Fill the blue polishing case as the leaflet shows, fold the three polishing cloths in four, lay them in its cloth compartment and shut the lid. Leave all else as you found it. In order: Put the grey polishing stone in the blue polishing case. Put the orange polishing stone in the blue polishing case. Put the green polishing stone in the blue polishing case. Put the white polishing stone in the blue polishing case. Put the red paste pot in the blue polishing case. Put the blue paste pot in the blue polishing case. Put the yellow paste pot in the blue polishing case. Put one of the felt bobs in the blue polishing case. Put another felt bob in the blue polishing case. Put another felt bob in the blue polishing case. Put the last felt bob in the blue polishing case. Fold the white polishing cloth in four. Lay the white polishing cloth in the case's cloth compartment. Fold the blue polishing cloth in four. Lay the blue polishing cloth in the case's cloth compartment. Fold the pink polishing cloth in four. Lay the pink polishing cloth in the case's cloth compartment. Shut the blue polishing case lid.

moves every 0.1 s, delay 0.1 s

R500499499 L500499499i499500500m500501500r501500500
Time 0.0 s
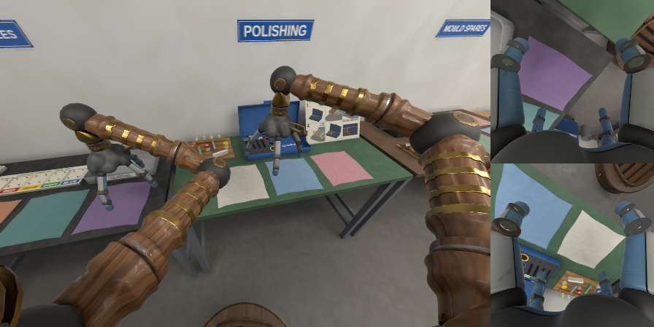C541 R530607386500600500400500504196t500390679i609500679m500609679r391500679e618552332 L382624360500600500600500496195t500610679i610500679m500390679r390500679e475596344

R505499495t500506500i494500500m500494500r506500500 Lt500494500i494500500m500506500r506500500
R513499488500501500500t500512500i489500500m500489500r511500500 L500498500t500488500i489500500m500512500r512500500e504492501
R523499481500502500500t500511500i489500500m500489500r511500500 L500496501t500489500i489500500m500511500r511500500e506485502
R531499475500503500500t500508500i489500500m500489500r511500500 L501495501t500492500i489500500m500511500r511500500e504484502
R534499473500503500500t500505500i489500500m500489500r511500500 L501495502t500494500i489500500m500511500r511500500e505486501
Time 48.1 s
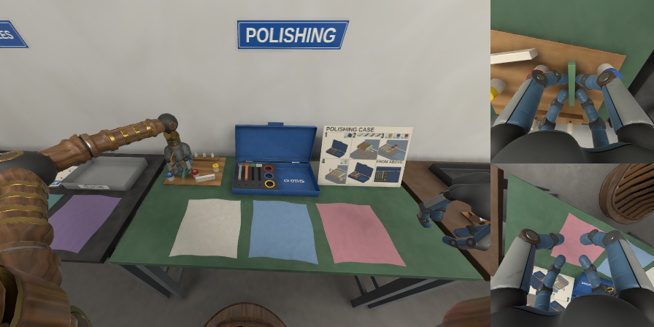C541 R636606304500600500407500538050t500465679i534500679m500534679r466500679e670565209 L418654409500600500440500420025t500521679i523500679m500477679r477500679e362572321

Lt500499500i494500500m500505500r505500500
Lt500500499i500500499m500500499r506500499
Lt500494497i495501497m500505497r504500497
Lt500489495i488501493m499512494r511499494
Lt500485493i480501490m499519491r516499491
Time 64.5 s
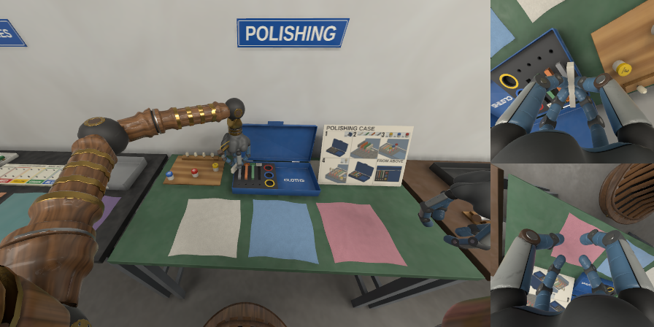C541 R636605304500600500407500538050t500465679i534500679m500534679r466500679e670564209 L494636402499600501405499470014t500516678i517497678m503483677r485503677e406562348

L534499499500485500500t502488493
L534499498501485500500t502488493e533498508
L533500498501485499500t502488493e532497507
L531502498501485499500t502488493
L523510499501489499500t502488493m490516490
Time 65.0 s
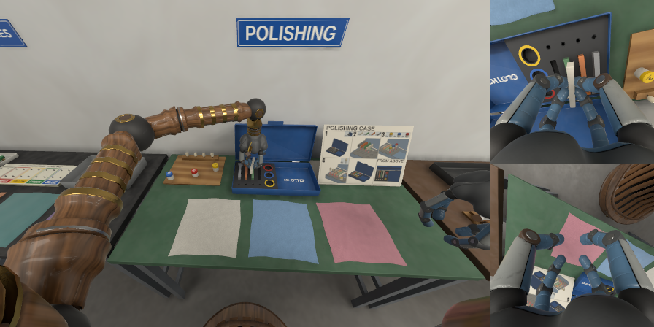C541 R636605304500600500407500538050t500465679i534500679m500534679r466500679e670564209 L513636402499600501418499443014t500516678i517496678m503483677r485503677e423562352

L513517499501495500500t502488493
L505518499500498500500t502488493m490516491
L501514499t502488493
L498508499t502488493
Lt502488493
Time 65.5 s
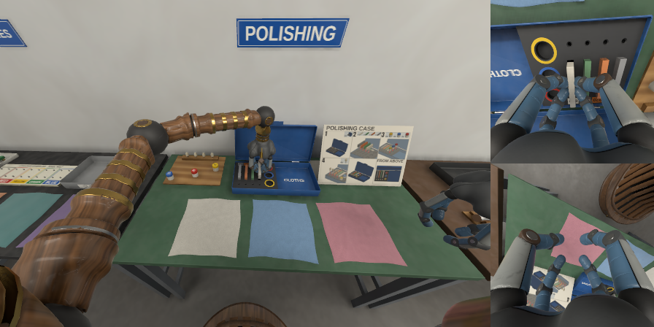C541 R636605304500600500407500538050t500465679i534500679m500534679r466500679e670564209 L519645402498600500423499436014t500516678i517496678m502483677r485503677e427568353

Lt502488493m489516491
Lt502488493
Lt503488493
L500499499t503488493
L500499499500499500500t503488493
Lt503488493
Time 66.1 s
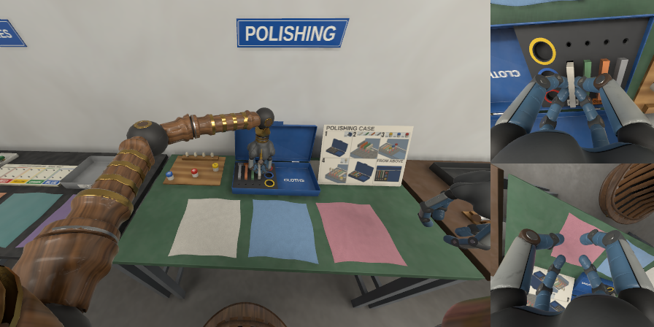C541 R636605304500600500407500538050t500465679i534500679m500534679r466500679e670564209 L519645402498600501423499436014t500516678i517496678m502483677r485503677e427568353

Lt503488493
Lt503488493
Lt503488493m488516491
Lt503488493
L499500498t503488493
L498501498t503488493m488516490
Lt503488493
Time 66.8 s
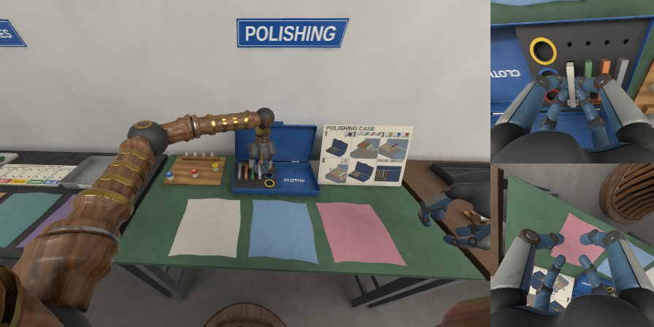C541 R636605304500600500407500538050t500465679i534500679m500534679r466500679e670564209 L519645402498600501423499436014t500516678i517496678m502483678r484503677e427568353

Lt503488493
Lt503488493
Lt503488493
Lt503488493i481514489
L500499499t503488493
Lt503488493
Lt503488492
Lt503488492
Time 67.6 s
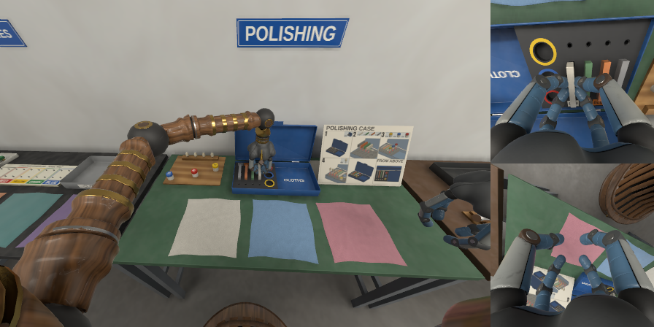C541 R636605304500600500407500538050t500465679i534500679m500534679r466500679e670564209 L519645402498600500423499436014t500516678i517496678m502483677r484503677e427568353

Lt503488493
Lt503488493
Lt503488493
L499500499t503488493
L498500499t503488493
L498500499t503488493
L499501499t503488493
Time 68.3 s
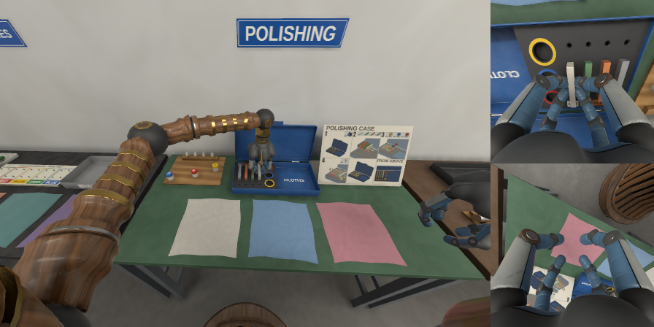C541 R636605304500600500407500538050t500465679i534500679m500534679r466500679e670564209 L519646402498600501423499436014t500516678i517496678m502483677r484503677e427568353

L499503499t503488493
L499503499t503488493
L499503499t503488493e504499501
L499503499t503488493
Lt503488493
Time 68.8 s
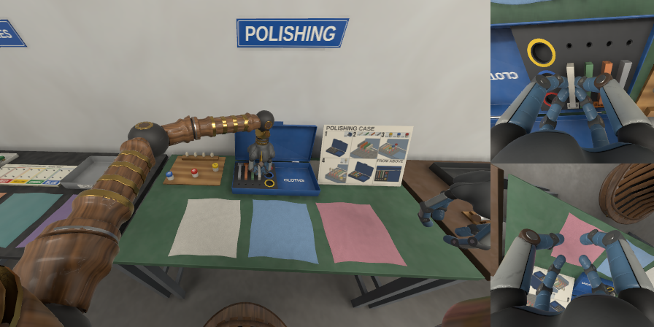C541 R636605304500600500407500538050t500465679i534500679m500534679r466500679e670564209 L519648402498600501423499436014t500516678i517496678m502483677r484503677e427569353

Lt503488493
Lt503488493
Lt503488493
Lt502491495i485505491m496512493r510496494
Lt501497499i495504498m497504498r503497499
Lt500501500i501500500m500499500r499500500
Lt500501500m499499500
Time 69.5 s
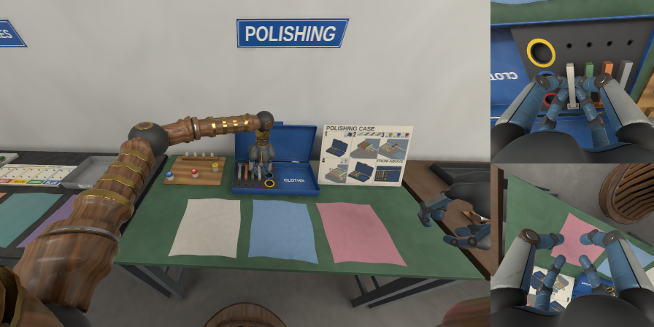C541 R636605304500600500407500538050t500465679i534500679m500534679r466500679e670564209 L519648402498600501423499436016t500518678i518496679m503482678r484504677e427569353

Lt500502500i502501500m499498500r498499500
Lt500502500i502501500m499498500r497499500
Lt500503499i503501500m499497500r496499500
Li503501500
Li503501500r497499500
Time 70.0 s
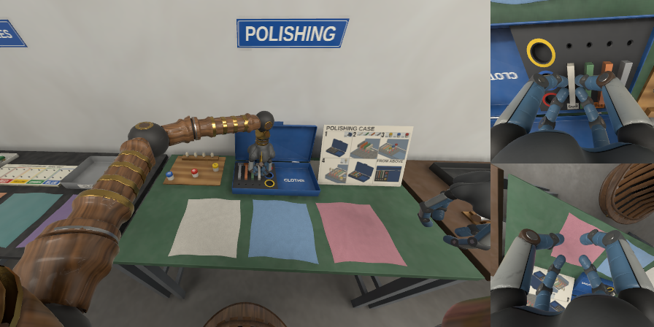C541 R636605304500600500407500538050t500465679i534500679m500534679r466500679e670564209 L519648402498600501423499436023t500521678i521496678m502478678r480503677e427569353

Li501501500m500501500
hold
hold
L498488499
L496477499
L486472500i501500500m499499500r500500501
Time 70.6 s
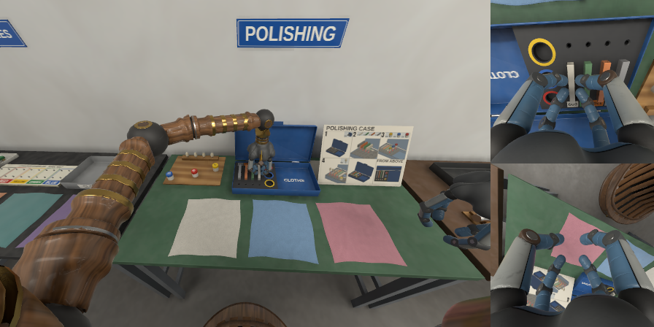C541 R636605304500600500407500538050t500465679i534500679m500534679r466500679e670564209 L518642402498600501423499436023t500522678i522497678m502479678r478502677e426567353

L473474500499499500500t500504501i504501500m499495500r496499501e479487496
L461483501t500510501i510502500m499489501r490498501e470491494
L455492501499498499500t500510501i509502500m499490501r490498501e465495492
L453496501i507502501m499493501
L453495501500499500500
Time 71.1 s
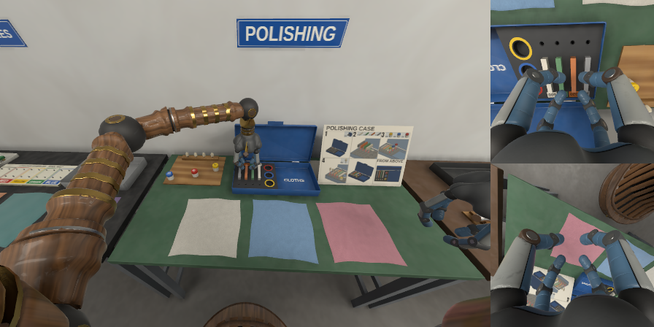C541 R636604304500600500407500538050t500465679i534500679m500534679r466500679e670564209 L498635403499600500425500434044t500532679i532499679m501469679r469500679e408561349

L453496501500498500500e467500489
L453497501e467498487
L453497501499499500500e470499487
L453497501499499500500e471499486
L452498502e470500484
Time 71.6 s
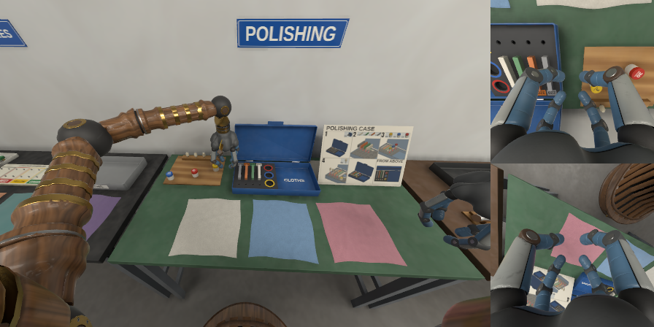C541 R636605304500600500407500538050t500465679i534500679m500534679r466500679e670564209 L472634404500600500427500432045t500533679i533500679m500468679r468500679e389561341

L452499502e472501484
L453499501e474501484
L453499501e476500484
L453500501e476502483
L454501501e478501483
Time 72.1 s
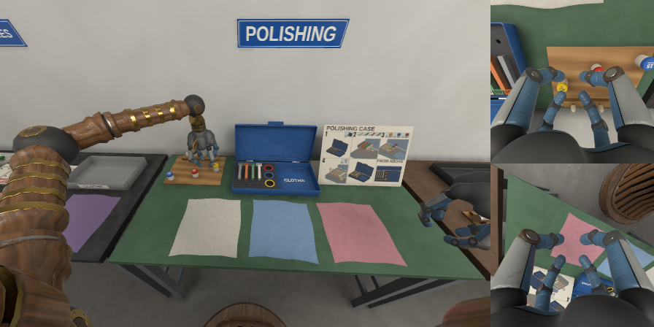C541 R636605304500600500407500538050t500465679i534500679m500534679r466500679e670564209 L446634405500600500427500432045t500533679i533500679m500468679r468500679e373562331

L460506501
L468512501
L482515500
L494516499
L500510499
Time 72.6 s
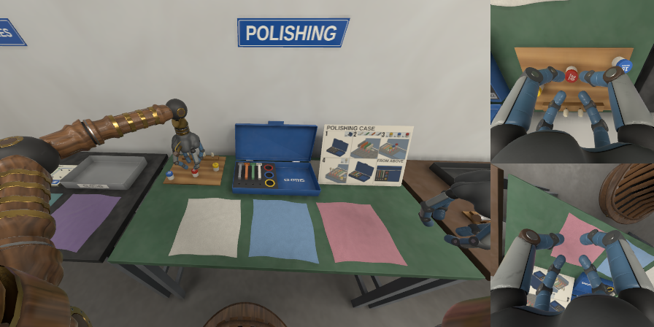C541 R636604304500600500407500538050t500465679i534500679m500534679r466500679e670564210 L433640406500600499427500432045t500533679i533500679m500468679r468500679e366565325

hold
hold
hold
L499503499
L499507499
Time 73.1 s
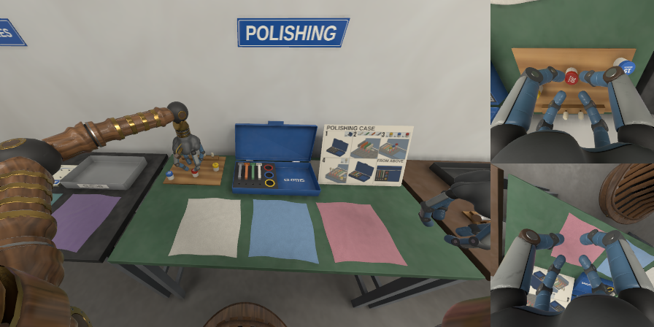C541 R636604304500600500407500538050t500465679i534500679m500534679r466500679e670564210 L433641406500600499427499432045t500533679i533500679m500468679r468500679e367566326

L499511499
L499513499e501505501
L499514499501500500500
L500513499
L500510499
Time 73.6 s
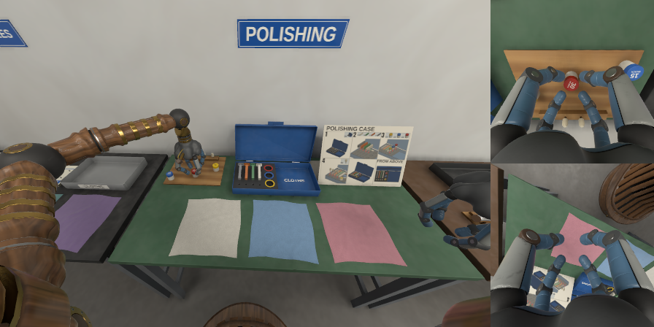C541 R636605304500600500407500538050t500465679i534500679m500534679r466500679e670564210 L433650406500600500427500432045t500533679i533500679m500468679r468500679e367570326

L499506499
L499503499
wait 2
Lt500497500i497500500m500503500r503500500
Lt500495500i494500500m500505500r505500500
Lt500495500m500505500
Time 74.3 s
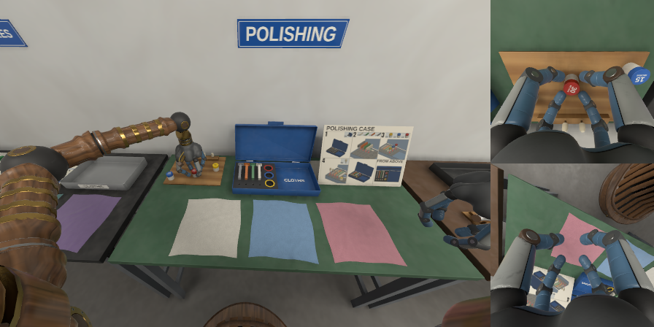C541 R636605304500600500407500538050t500465679i534500679m500534679r466500679e670564210 L433651406500600500427500432042t500531679i532500679m500469679r469500679e367571326

Lt500495500i494500500m500505500r505500500
Lt500495500i494500500m500505500r505500500
Lt500495500i494500500m500505500r505500500
Lt500495500i494500499m500506500r505500500
Lt500497498i494500496m500505497r505500497
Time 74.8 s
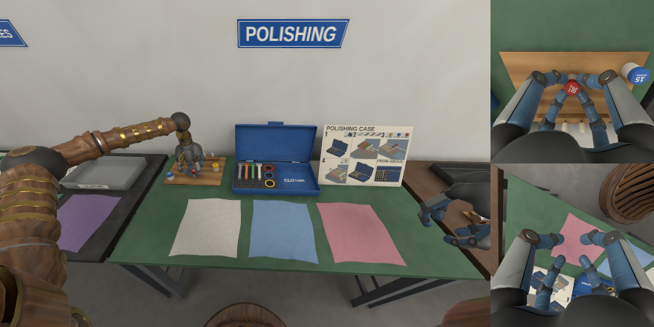C541 R636605304500600500407500538050t500465679i534500679m500534679r466500679e670564210 L433651406500600500427500432029t500524680i524500680m500475680r475500680e367571326

Lt500493495i488500493m500512493r511500493
Lt500489493i482500490m500518490r518500490
Lt500488494
Lm500517491
Li482500491
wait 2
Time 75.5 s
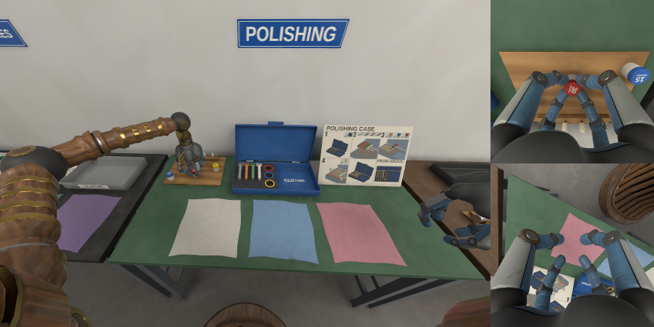C541 R636605304500600500407500538050t500465679i534500679m500534679r466500679e670564210 L433651406500600500427500432027t500523678i523500679m500477679r476500678e367571326

L499490499
L499479499
Re501501503 L499469499e501482501
L502464499e503479502
L513469499e509484507
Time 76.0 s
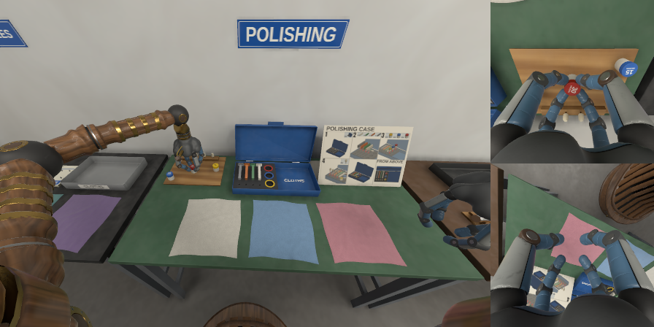C541 R636605304500600500407500538050t500465679i534500679m500534679r466500679e670565210 L434637406500600501427500432027t500523678i523500679m500477679r476500678e366564326

L525480499e515491512
L534490501e521497517
L538497500e523501518
L539500499e525499518
L539500499e525500517
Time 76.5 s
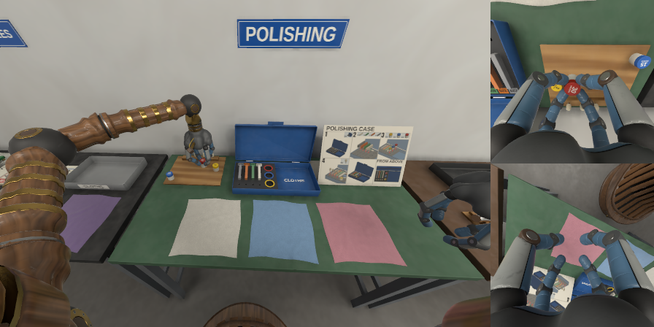C541 R636605304500600500407500538050t500465679i534500679m500534679r466500679e670564210 L452633406499600500427500432027t500523678i523500679m500477679r476500678e377561333

L539499499e526502517
L539499499e528500517
L538500500
L538499501
L539499502
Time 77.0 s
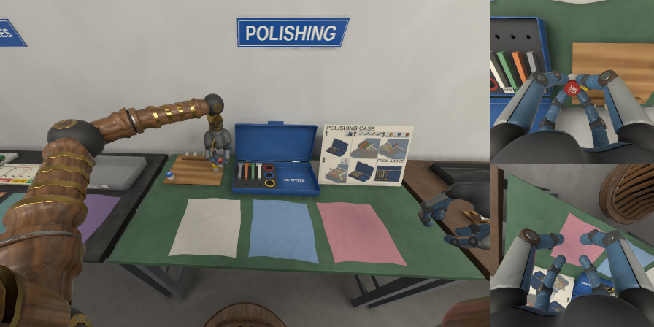C541 R636604304500600500407500538050t500465679i534500679m500534679r466500679e670564210 L474633407499600500427499432027t500523678i523500679m500477679r476500678e392561342

L539499503e534500515
L539499503e533500513
L538499503e534500512
L538500503e535502511
L538499503e536503510
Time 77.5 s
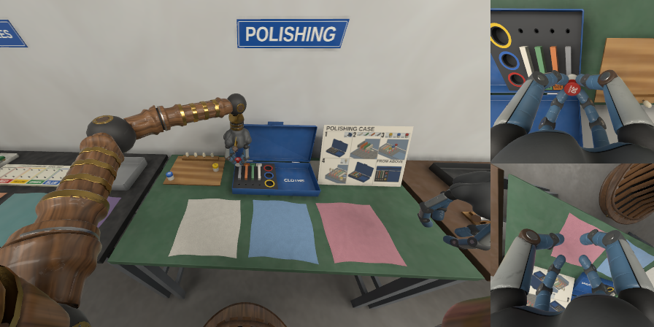C541 R636605304500600500407500538050t500465679i534500679m500534679r466500679e670564210 L496634409499600500427499432027t500523678i523500679m500477679r476500678e410562349

L538498503e538501509
L538499503i483501491m501517491r517499491e539503508
L539499503e539502506
L539499503e541502505
L538499503e541502503
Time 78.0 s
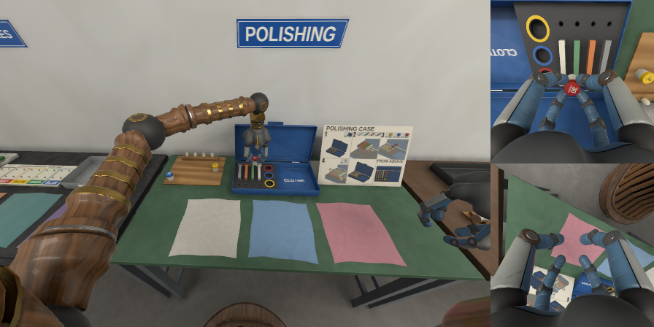C541 R636605304500600500407500538050t500465679i534500679m500534679r466500679e670564210 L520634411499600499427499432027t500523678i523500679m500477679r476500678e431562353

L536500503e541504502
L528508502e534506501
L519517501
L508518500
L501515499
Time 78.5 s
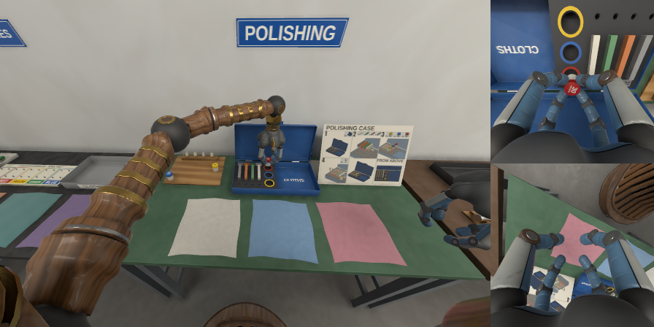C541 R636605304500600500407500538050t500465679i534500679m500534679r466500679e669564210 L532639413499600499427499432027t500523678i523500679m500477679r476500678e445565354

L498508499501500499500
hold
hold
hold
L499499499
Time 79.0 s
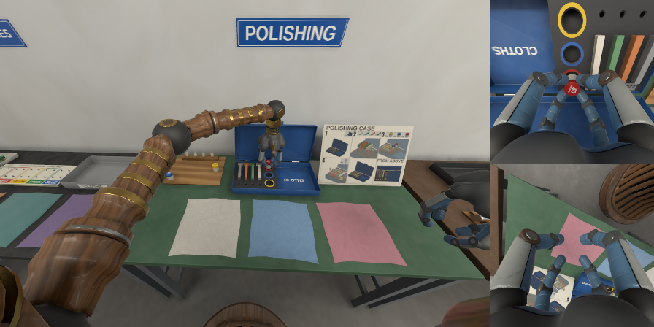C541 R636605304500600500407500538050t500465679i534500679m500534679r466500679e670564210 L532642413500600500427500432027t500523678i523500679m500477679r476500678e445567354

L499501500
L499503500
L499503499
L499503499
L499503499
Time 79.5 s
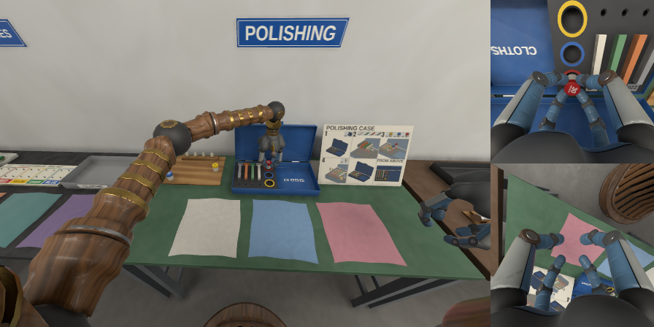C541 R636605304500600500407500538050t500465679i534500679m500534679r466500679e670564210 L532644413500600500427500432027t500523678i523500679m500477679r476500678e445568354

L499503498
L499503498
L499504499
L499504499
L499503499
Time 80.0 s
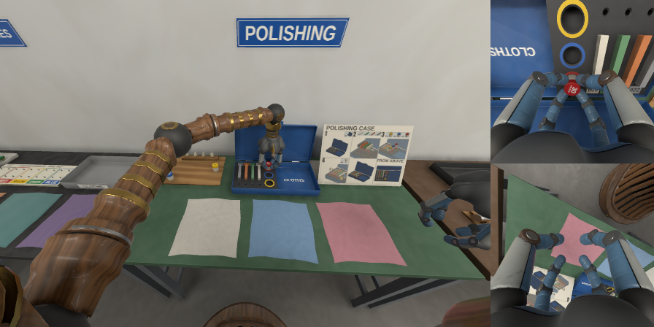C541 R636605304500600500407500538050t500465679i534500679m500534679r466500679e670564210 L532646413500600500427500432027t500523678i523500679m500477679r476500678e445569354

L499503499
L499503499
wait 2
L499501499t500494497i491500496m500509496r508500496
Lt500501500i499500500m500501500r501500500
Li501500500m500499500r499500500
Lt500501500i502500500m500498500r499500500
Lt500502500r498500500
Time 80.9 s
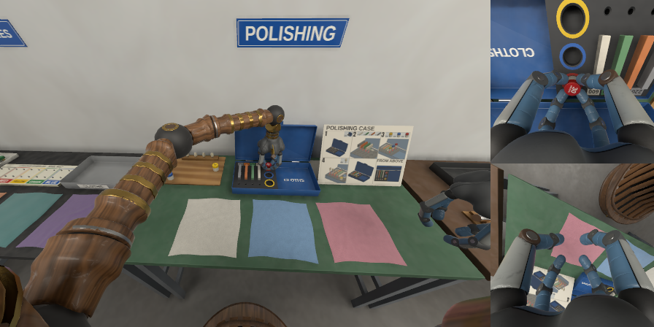C541 R636605304500600500407500538050t500465679i534500679m500534679r466500679e670564210 L532647413500600500427500432030t500525679i524500679m500475679r475500679e445570354

Lt500503500i502500500m500498500r498500500
Lt500504500i503500500m500497500r496500500
Lt500502500i504500500r498500500
Lt500501500m500498500
Lr499500500
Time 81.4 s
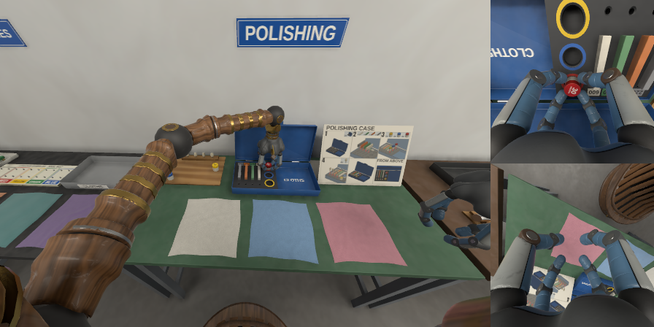C541 R636604304500600500407500538050t500465679i534500679m500534679r466500679e670564210 L532647413500600500427500432038t500529679i529500679m500471679r471500679e445570354

Lt500501500m500499500
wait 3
L499488499
L497477499e502488500
L490468498e494483500
L481467497t500503500i503500500m500497500r497500500e486482500
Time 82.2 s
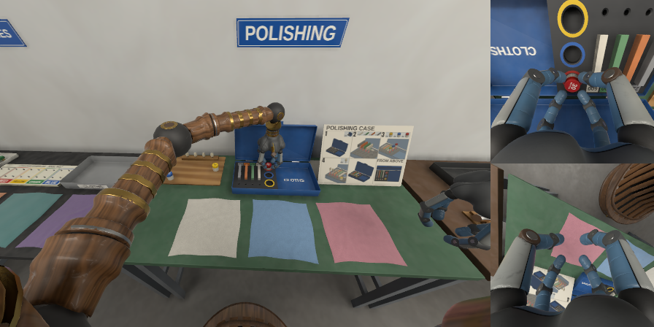C541 R636605304500600500407500538050t500465679i534500679m500534679r466500679e669564209 L531642413500600500427500432040t500530679i530500679m500471679r470500679e443566354

L469478496e473487499
L458492495
L454499495
L454500495e461502495
L454499495e463500494
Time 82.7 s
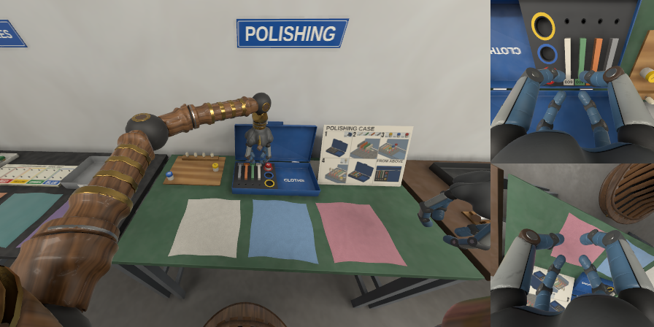C541 R636605304500600500407500538050t500465679i534500679m500534679r466500679e670564210 L512634411500600501427501432045t500533679i532500679m500468679r468500679e422562352

L454498494e463499492
L455499494e465499491
L454499495e466501490
L454498495e466500488
L454499495e467501487
